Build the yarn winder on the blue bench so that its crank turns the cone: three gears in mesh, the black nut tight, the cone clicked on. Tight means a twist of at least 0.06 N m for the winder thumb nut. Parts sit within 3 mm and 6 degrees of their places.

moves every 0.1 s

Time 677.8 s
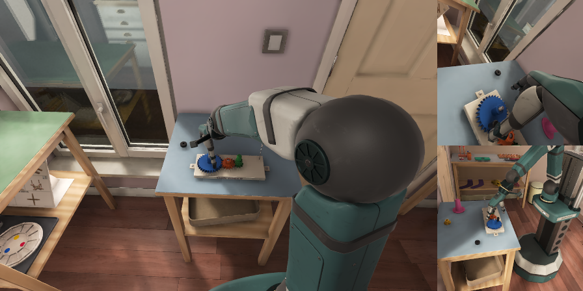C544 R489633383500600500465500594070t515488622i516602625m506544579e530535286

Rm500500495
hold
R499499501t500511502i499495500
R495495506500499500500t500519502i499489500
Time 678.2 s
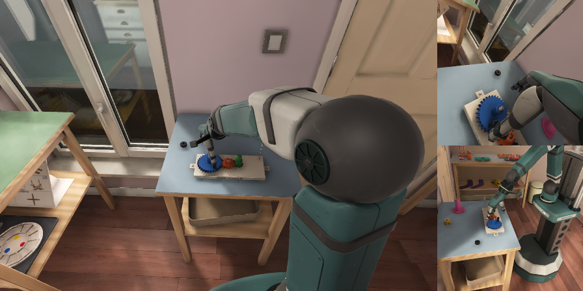C544 R489633383500600500465500594068t515489623i515600626m506544574e529535286

R490493512
R484496518500498500500t500513500
R480501522500498500500t500511500i500493499
R478505524500498500500t500506500i500489500
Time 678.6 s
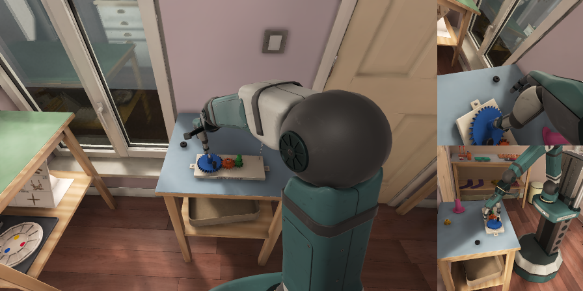C544 R483631390500600500463500593043t515508624i515589625m506544574e526537293

R478507524500498500500t500506500i500495500
R478509523501498500500i500495500
R478510523501498500500i500497500
R479511523501498500500t500510499i501488499m500500498
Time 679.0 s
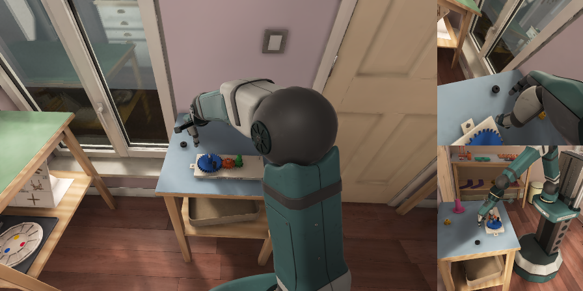C544 R474635400500600500460501591033t515514624i515581625m506544574e521542304

R479513523t501503500i501495500m500499500
R480515522501499501500t500499500i500501500
R481517520500499500500m500500501
R485517515500499500500
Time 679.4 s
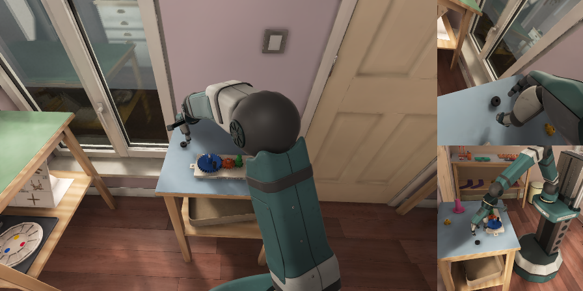C544 R465641410500600499458501591029t515516624i515578625m506543574e515550314

R490516510501499500500
R495509505
R499503501
hold
